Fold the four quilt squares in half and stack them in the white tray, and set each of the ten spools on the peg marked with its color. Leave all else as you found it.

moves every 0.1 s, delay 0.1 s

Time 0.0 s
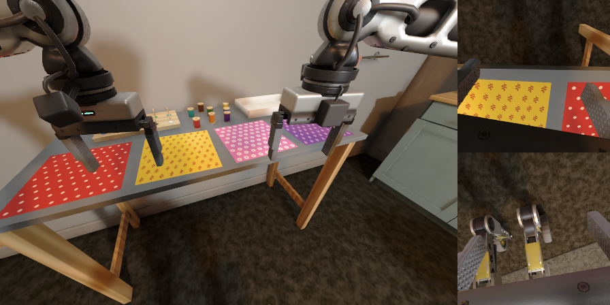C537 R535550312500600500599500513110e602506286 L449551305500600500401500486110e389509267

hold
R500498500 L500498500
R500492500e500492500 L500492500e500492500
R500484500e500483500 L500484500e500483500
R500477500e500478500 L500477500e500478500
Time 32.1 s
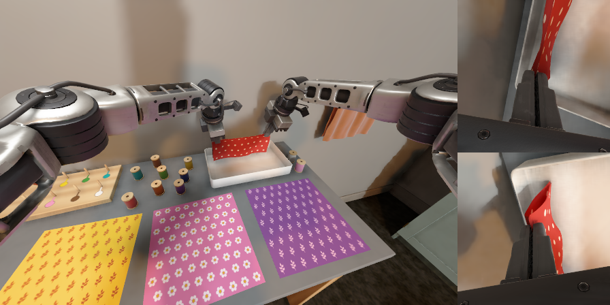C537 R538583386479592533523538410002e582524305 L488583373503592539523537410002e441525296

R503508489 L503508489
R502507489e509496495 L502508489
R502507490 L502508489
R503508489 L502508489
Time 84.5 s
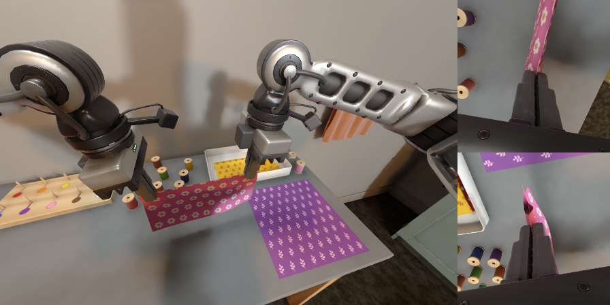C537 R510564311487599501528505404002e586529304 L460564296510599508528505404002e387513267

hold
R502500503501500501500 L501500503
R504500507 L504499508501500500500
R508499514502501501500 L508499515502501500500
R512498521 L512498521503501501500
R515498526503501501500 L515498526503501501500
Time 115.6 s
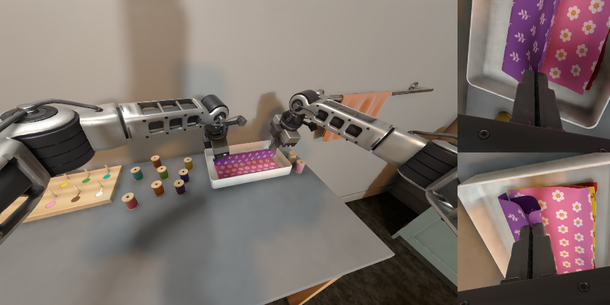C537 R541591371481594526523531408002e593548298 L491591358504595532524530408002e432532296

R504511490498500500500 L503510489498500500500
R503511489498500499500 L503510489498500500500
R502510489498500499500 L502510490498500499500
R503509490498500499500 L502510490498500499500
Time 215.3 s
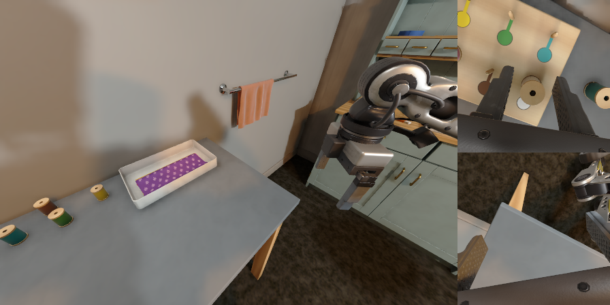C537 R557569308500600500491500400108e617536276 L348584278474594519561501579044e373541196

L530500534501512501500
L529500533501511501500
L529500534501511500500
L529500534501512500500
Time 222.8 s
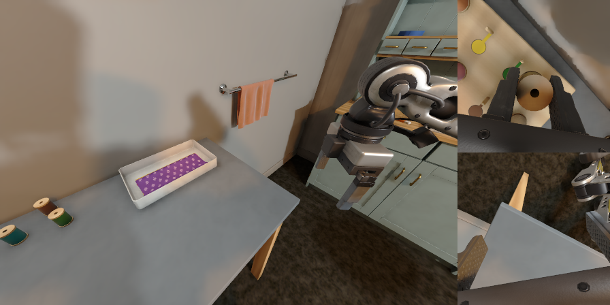C537 R557569308500600500491500400108e617536276 L321581272464593506515500599031e371537203

L468502473500484501500
L470504475500486501500
L478511482500490500500
L488517491500495500500
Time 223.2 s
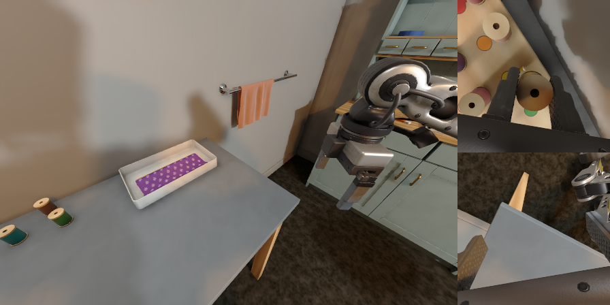C537 R557569308500600500491500400108e617536276 L311584263463593499497500600031e371536203

L496516497
L499511499
L500506500
hold
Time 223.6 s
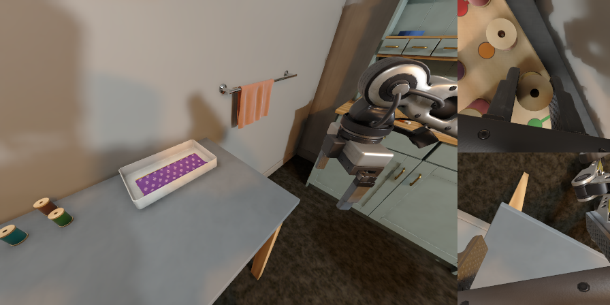C537 R557569308500600500491500400108e617536276 L310589262463593499496500600031e371536203

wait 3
L500500500
L499501500
L499503501
L500504501
L500505500
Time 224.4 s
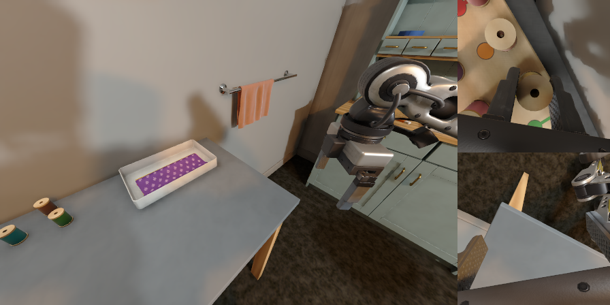C537 R557569308500600500491500400108e617536276 L309590262463593499496500600031e371536204

L500505499
L500505499
L500506500
L500506501
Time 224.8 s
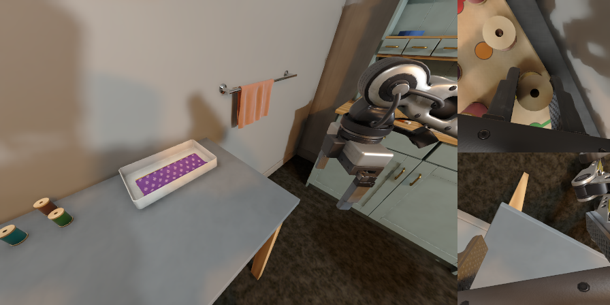C537 R556569308500600500491500400108e617536276 L309592262463593499496500600031e371536204

L500505500
L500505500
L500506500
L500506500
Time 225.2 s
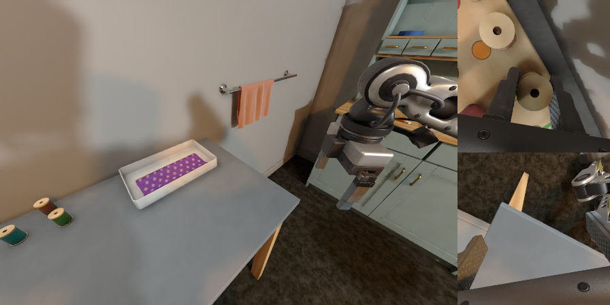C537 R556569308500600500491500400108e617536276 L309595262463593499496500600031e370536204

L500505500
L500505500
L500505500
L500504500
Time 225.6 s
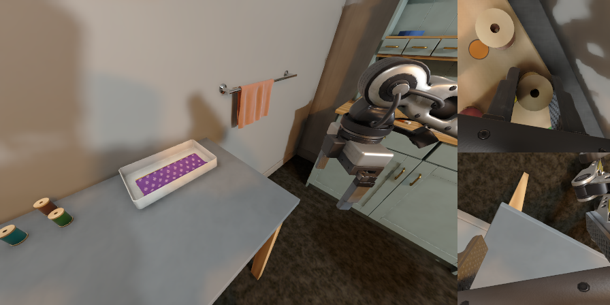C537 R557569308500600500491500400108e617536276 L309597262463593499496500600031e370536204

hold
hold
L500500500500499500512
hold
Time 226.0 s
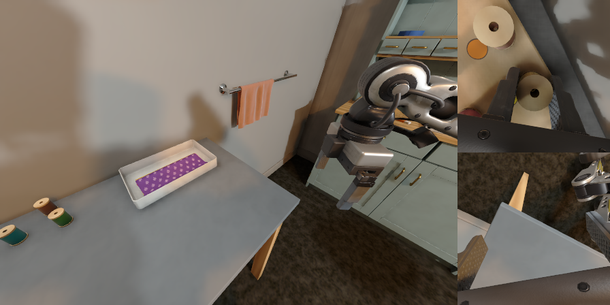C537 R557569308500600500491500400108e617536276 L309598262463593499495500600031e370536204

hold
hold
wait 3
L500496500
L500491500
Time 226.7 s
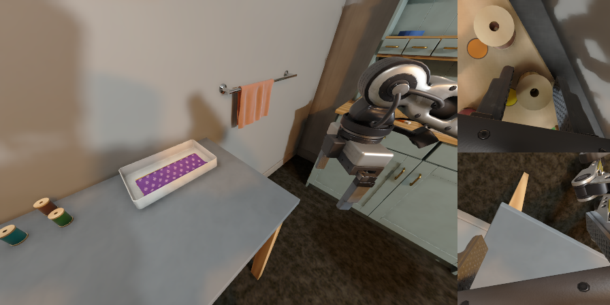C537 R557569308500600500491500400108e617536276 L309597262463593498495500600043e370536204

L500482500
L501474501500501500500
L508474505500504500500
L516480511499507500500
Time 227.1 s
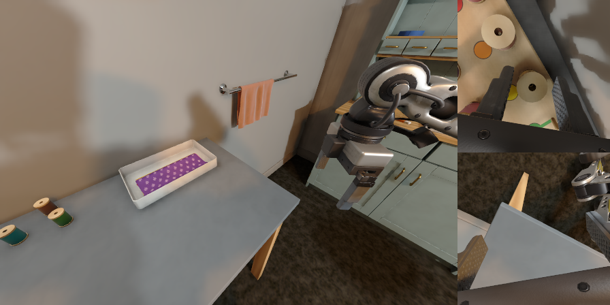C537 R557569308500600500491500400108e617536276 L310589263463593499496500600043e371536203

L513488510499506500500
L505496504500503500500
hold
L500501500
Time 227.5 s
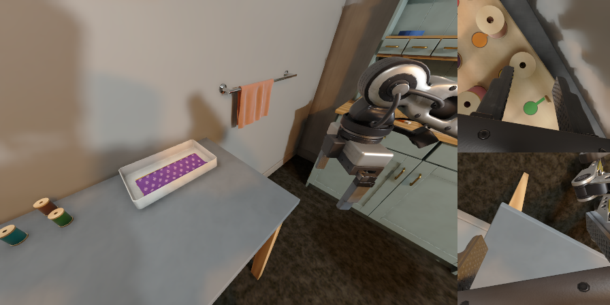C537 R557569308500600500491500400108e617536276 L314584266463593501503500600043e371536202

hold
hold
L515499510500507500500
L530498521500514500500
L536497524500516501500
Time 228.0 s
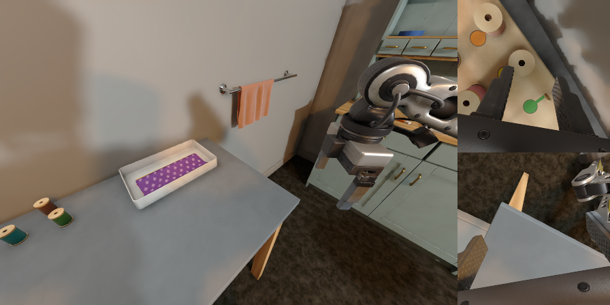C537 R557569308500600500491500400108e617536276 L321584270463593505514500599043e371536202

L536498524500516500500e501502500
L535499524500516500500e500503503
L535499524500516500500e499502505
L535500523500516500500
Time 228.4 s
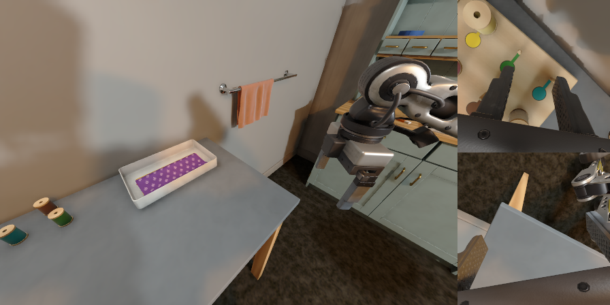C537 R557569308500600500491500400108e617536276 L334583279464592513535500594043e371536202

L535500523500516499500
L535500524500517499500
L535501524500517500500
L536502523500516500500
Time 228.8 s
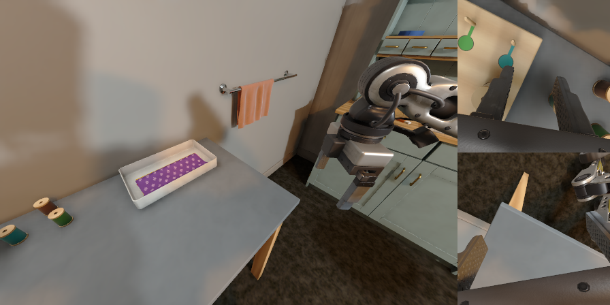C537 R556569308500600500491500400108e617536276 L352584291469593522560501580043e370536207

L536503523500516499500
L535505523500516499500
L535506523500516500500
L535506523500516500500
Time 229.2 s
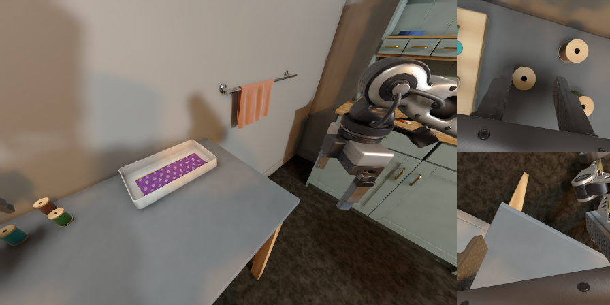C537 R556569308500600500491500400108e617536276 L366585300475593528575501566043e369535214

L534507522500515500500
L527511517500512500500
L517514511500508499500
L508514505500504499500
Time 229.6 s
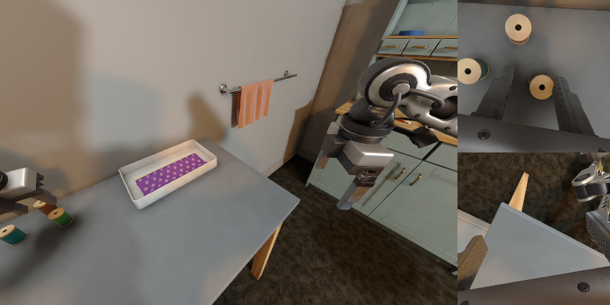C537 R556569308500600500491500400108e617536276 L379590309482593532588501548043e368535222

L503511502500502500500
L501506500
hold
hold
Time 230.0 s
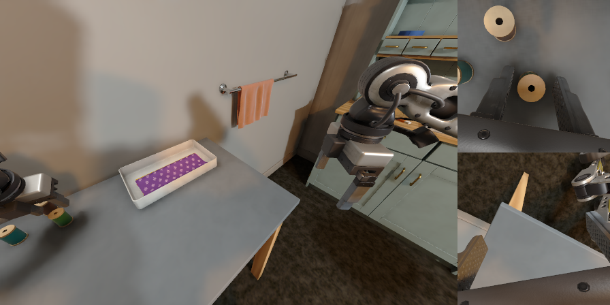C537 R557569308500600500491500400108e617536276 L380593309482593533588501547043e368536223

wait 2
L499502500
L500504500
L500505500
L500505500
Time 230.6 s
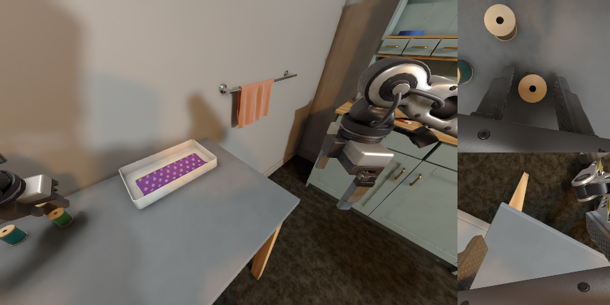C537 R557569308500600500491500400108e617536276 L380594309482593532588501547043e368536223

L500506500
L501506500
L501506499
L500505499
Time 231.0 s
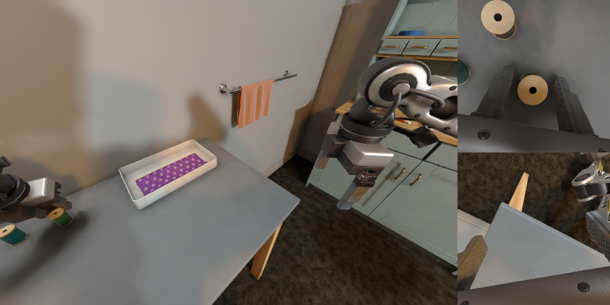C537 R557569308500600500491500400108e617536276 L380597309482593533588501547043e368536223

L500505500
L500506500
L500506500501500500500
L500506500
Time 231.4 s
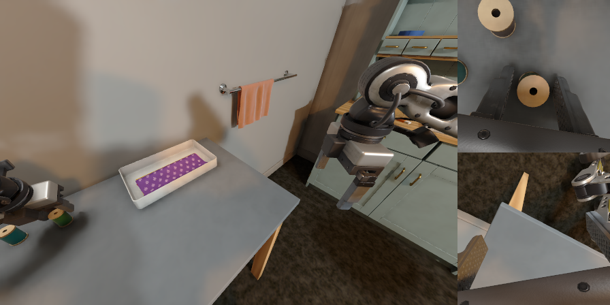C537 R557569308500600500491500400108e617536276 L380599309482593533588500547043e368536223

L501506499
L500505499
L500505500
L500504500
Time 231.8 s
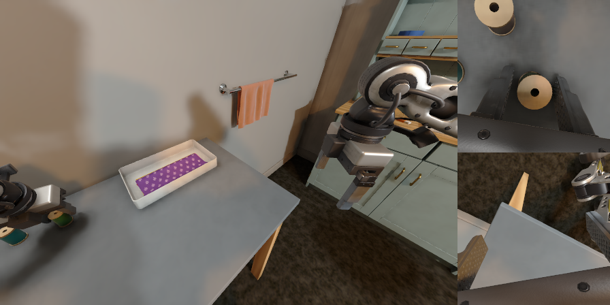C537 R556569308500600500491500400108e617536276 L380602309482593533588500547043e368537223

L500503500
L500502500
hold
hold
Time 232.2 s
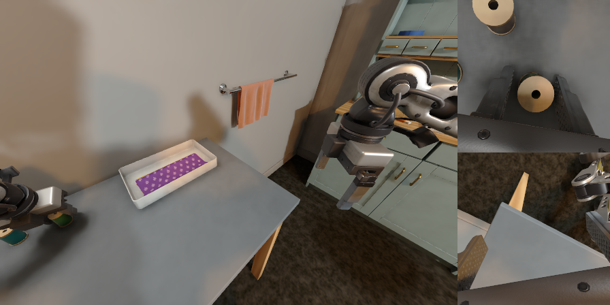C537 R557569308500600500491500400108e617536276 L380603309482593533588500547043e368537223

L501500500500500500496
hold
L500500500500500500496
L500500500500500500496
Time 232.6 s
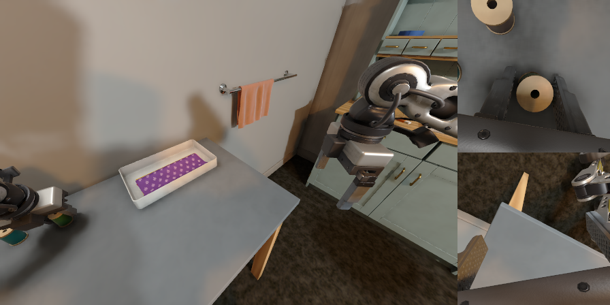C537 R556569308500600500491500400108e617536276 L381603309482593533588500547038e368537223

L500500500500500500496
L500500500500500500496
L500500500500500500496
L500500500500500500496
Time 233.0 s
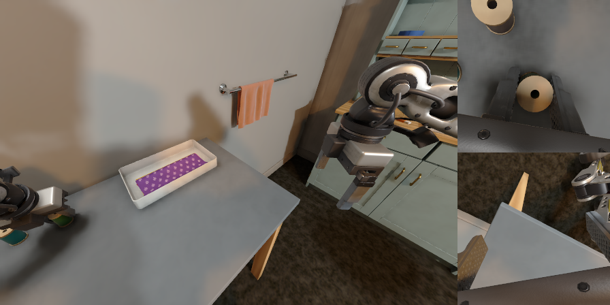C537 R557569308500600500491500400108e617536276 L381603309482593533588500547030e368537223

hold
hold
L500500500500500500496
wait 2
L500495500
L500490500
L500480500
L499472500
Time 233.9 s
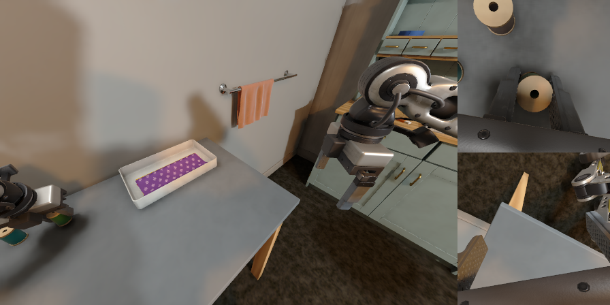C537 R557569308500600500491500400108e617536276 L381598309482593533588500547030e368536222

L498467499
L495466497500499500500
L485474491499493500500
L474484486499486500500
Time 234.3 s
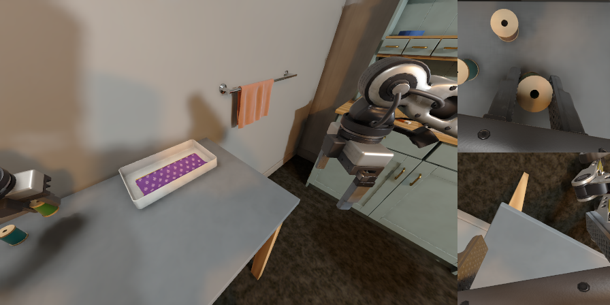C537 R556569308500600500491500400108e617536276 L377585307481593532586500551030e368535219

L468491483500483500500
L467493482501484500500
L467494481500484500500
L466495481500483500500
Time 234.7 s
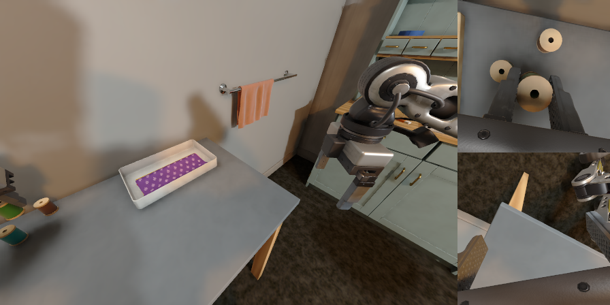C537 R556569308500600500491500400108e617536276 L363581299474593527571500570030e369535213

L466497481500483500500
L467499480500484501500
L467500480499484501500
L467500481499484500500
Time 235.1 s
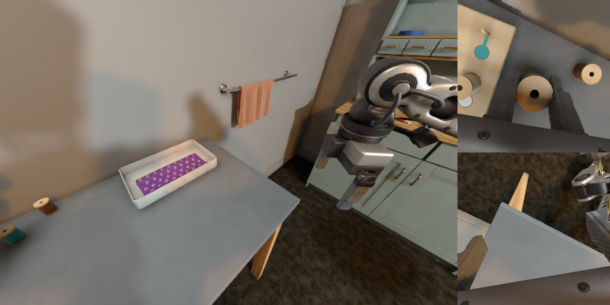C537 R556569308500600500491500400108e617536276 L348580290467593519551500586030e370534208

L467500481500484500500
L467500481500484500500
L467501480500483500500
L468501480500484501500
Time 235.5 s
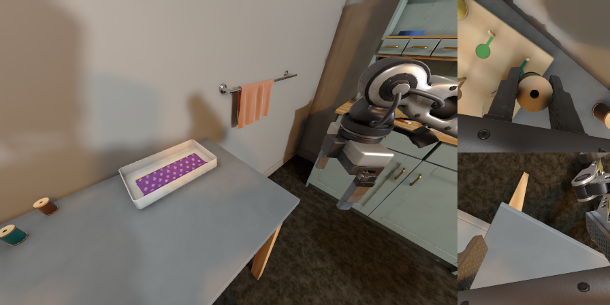C537 R557569308500600500491500400108e617536276 L335580283465593512531500595030e370534206

L468502481500484501500
L470504483500485500500
L479511488500489500500
L489517493500494501500
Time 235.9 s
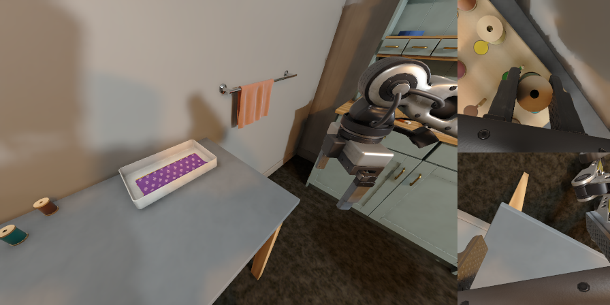C537 R557569308500600500491500400108e617536276 L322582275463593503508500600030e370534206

L496516497
L499511499
L500506500
hold
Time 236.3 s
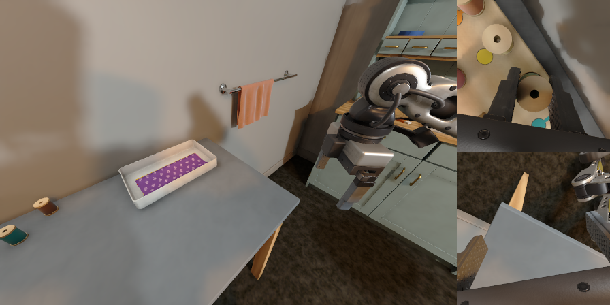C537 R557569308500600500491500400108e617536276 L320588274462592502505500600030e370534206

hold
L500500500
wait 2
L500501500
L500502500
L500503501
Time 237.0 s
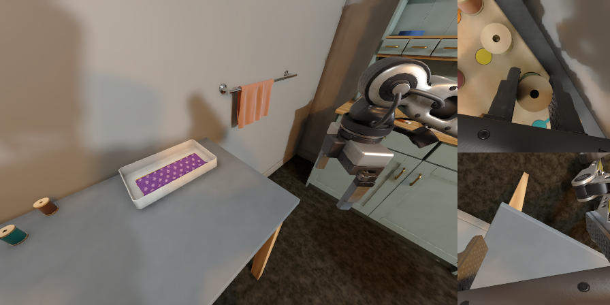C537 R556569308500600500491500400108e617536276 L320589274462592502505500600030e370534207

L500504501
L500505500
L500506500
L500506500
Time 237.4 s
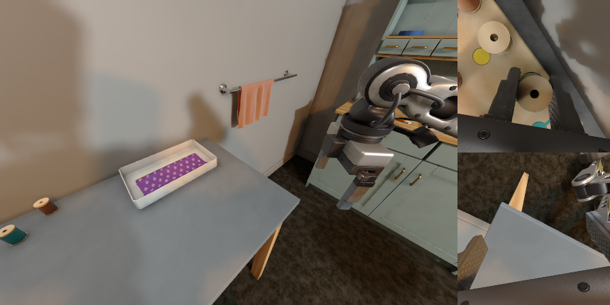C537 R556569308500600500491500400108e617536276 L320591274462592502505500600030e370534207

L500506500
L500505500
L500505500
L500505500
